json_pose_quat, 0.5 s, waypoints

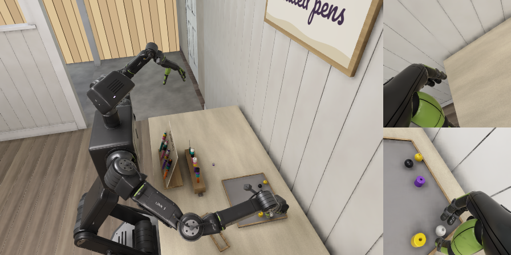R 638 -321 33, 0 0 -100, 87 49 0, 30, tips 16 25 124, 24 69 126, 6 69 126, -10 40 66, -21 39 59. L 339 432 347, 0 0 -100, -99 -10 0, 96, tips 15 12 123, 21 -106 124, 4 -106 125, -13 -107 122, -28 -104 102. Base. Camera 205 -893 1035, 13 78 -62, 98 -20 -5
{"right": {"position": [0.638, -0.321, 0.033], "rotation": [0.001, -0.505, -0.863, 0.001], "gripper": 0.030, "thumb": [0.016, 0.025, 0.124], "index": [0.024, 0.069, 0.126], "middle": [0.006, 0.069, 0.126], "ring": [-0.010, 0.040, 0.066], "little": [-0.021, 0.039, 0.059]}, "left": {"position": [0.339, 0.432, 0.347], "rotation": [0.000, -0.742, 0.670, 0.000], "gripper": 0.096, "thumb": [0.015, 0.012, 0.123], "index": [0.021, -0.106, 0.124], "middle": [0.004, -0.106, 0.125], "ring": [-0.013, -0.107, 0.122], "little": [-0.028, -0.104, 0.102]}, "base": [0.000, 0.000, 0.000]}

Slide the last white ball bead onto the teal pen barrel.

{"right": {"position": [0.638, -0.321, 0.024], "rotation": [0.000, -0.505, -0.863, 0.001], "gripper": 0.024, "thumb": [0.014, 0.029, 0.124], "index": [0.024, 0.063, 0.126], "middle": [0.006, 0.063, 0.126], "little": [-0.022, 0.039, 0.059]}, "left": {"rotation": [0.001, -0.742, 0.670, -0.001]}}
